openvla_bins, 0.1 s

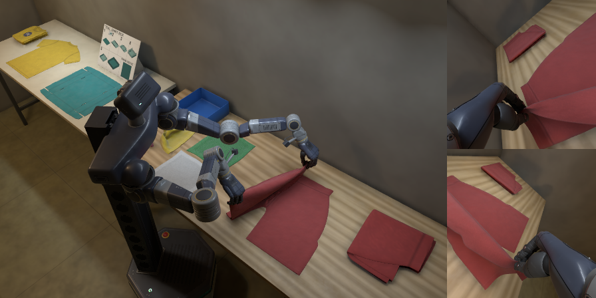R 54 215 1683, 0 68 73, 74 50 -46, 0, tips 15 38 126, 22 52 126, 5 52 126, -12 47 122, -28 49 109. L 401 80 1880, -1 68 73, -80 -45 41, 1, tips 15 -38 125, 19 -55 126, 5 -53 125, -12 -47 122, -28 -49 109. Base. Camera 2305, -6 -72 -69

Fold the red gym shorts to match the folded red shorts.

128 128 128 128 128 128 0 128 128 128 128 128 128 128 128 128 128 128 128 128 128 128 127 127 129 128 128 128 0 128 128 128 128 128 128 128 128 128 128 128 128 128 128 128 129 127 128
